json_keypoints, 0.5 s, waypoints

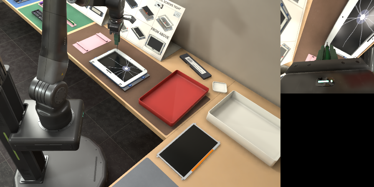R 336 404 84, 1 0 -100, -24 -97 0, 17. Base. Camera 370 -765 900, 7 69 -72, 100 -4 5
{"arm": {"points": [334.4, 404.1, 204.1, 340.3, 421.6, 84.1, 331.4, 385.7, 84.2]}, "base": [0.0, 0.0, 0.000]}

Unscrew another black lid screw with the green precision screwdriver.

{"arm": {"points": [335.6, 405.2, 204.1, 349.7, 406.0, 84.2, 322.5, 401.2, 84.1]}}
